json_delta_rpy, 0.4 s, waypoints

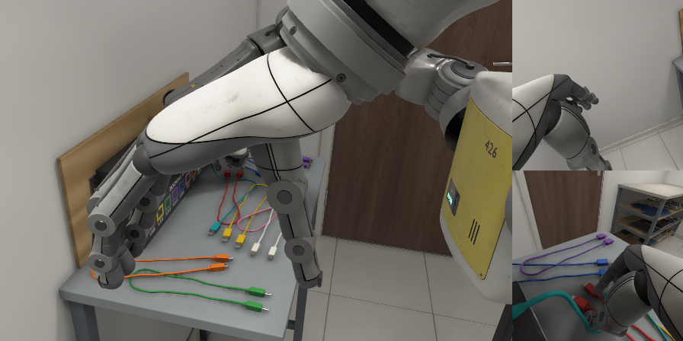R 574 -422 47, 18 -43 -88, -92 -39 0, 16, tips 15 28 134, 16 74 135, 7 47 80, -11 43 71. L 463 403 396, 0 0 -100, -100 0 0, 104, tips 9 10 133, 25 -112 135, 6 -113 135, -11 -113 131. Base. Camera 423 642 585, 6 -89 -46, -100 -9 4

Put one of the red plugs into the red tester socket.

{"right": {"position": {"x": 1.0, "y": -24.1, "z": -27.6}, "rotation": {"roll": 0.0, "pitch": -0.2, "yaw": 0.4}, "thumb": {"thumb_x": -0.2, "thumb_y": -0.5, "thumb_z": 0.3}, "index": {"index_x": 0.0, "index_y": -1.2, "index_z": 0.1}, "middle": {"middle_x": 0.0, "middle_y": 0.2, "middle_z": 0.1}, "ring": {"ring_x": 0.0, "ring_y": 0.0, "ring_z": 0.1}}, "left": {"position": {"x": -0.1, "y": 0.2, "z": 0.0}, "rotation": {"roll": 0.0, "pitch": -0.1, "yaw": 0.0}}, "base": {"forward": -0.1, "left": 0.0, "turn_left": 0.0}}
